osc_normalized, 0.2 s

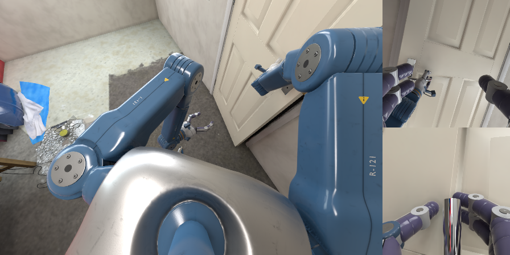R 784 -227 1004, 89 -35 -30, 28 -11 96, 17, tips 0 -17 145, 12 16 146, -12 17 146. L 451 52 872, 81 -55 -19, 51 83 -21, 82, tips 0 50 145, 12 -49 146, -12 -48 147. Camera 136 19 1485, 37 13 -92, 31 -95 -1

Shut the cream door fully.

[0.017, -0.091, 0.010, -0.082, 0.027, -0.070, 0.86, 0.000, 0.014, 0.000, 0.000, -0.014, 0.001, 0.000, -0.023, -0.002, 0.000, 0.000, 0.000, 0.000, 0.000, 0.000, -0.29, 0.000, 0.000, 0.000, 0.000, 0.000, 0.000, 0.000, 0.000, 0.000]
